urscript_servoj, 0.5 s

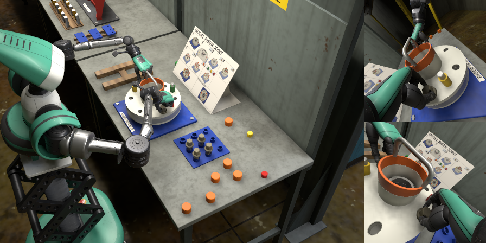R joints 89 41 -85 103 60 -57 49, 554 -35 951, 1 13 -99, 92 38 6, 10, tips 14 29 124, 15 64 125, 7 45 65, -10 42 58, -21 41 53. L joints 76 51 -65 80 113 -69 -55, 557 185 954, 0 -14 -99, -24 96 -14, 8, tips 26 -31 124, 15 -64 125, 7 -45 62, -10 -43 56, -22 -42 51. Torso joints 249. Base. Camera -23 -1310 2220, 34 63 -70, 88 -48 -1
servoj([1.5463, 0.7139, -1.4883, 1.8051, 1.0388, -0.9959, 0.8601]) # right
rq_move(228) # right
set_thumb([0.014, 0.029, 0.124]) # right
set_index([0.015, 0.064, 0.125]) # right
set_middle([0.007, 0.045, 0.065]) # right
set_ring([-0.010, 0.042, 0.058]) # right
set_little([-0.021, 0.041, 0.053]) # right
servoj([1.3239, 0.8939, -1.1337, 1.4038, 1.9679, -1.2099, -0.9580]) # left
rq_move(233) # left
set_thumb([0.026, -0.031, 0.124]) # left
set_index([0.015, -0.064, 0.125]) # left
set_middle([0.007, -0.045, 0.062]) # left
set_ring([-0.010, -0.043, 0.056]) # left
set_little([-0.022, -0.042, 0.051]) # left
set_torso([0.249])
set_base([0.000, 0.000, 0.0000])

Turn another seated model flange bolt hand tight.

servoj([1.5422, 0.7258, -1.4832, 1.7851, 1.1088, -0.9506, 0.7303]) # right
rq_move(255) # right
set_thumb([0.014, 0.030, 0.124]) # right
set_index([0.016, 0.064, 0.125]) # right
set_ring([-0.010, 0.043, 0.059]) # right
set_little([-0.022, 0.041, 0.053]) # right
servoj([1.3292, 0.8832, -1.1338, 1.3870, 1.9669, -1.2204, -0.9733]) # left
rq_move(255) # left
set_thumb([0.019, -0.060, 0.112]) # left
set_index([0.020, -0.037, 0.113]) # left
set_middle([0.007, -0.044, 0.063]) # left
set_ring([-0.010, -0.044, 0.056]) # left
set_little([-0.021, -0.042, 0.051]) # left
set_base([0.000, 0.000, -0.0005])
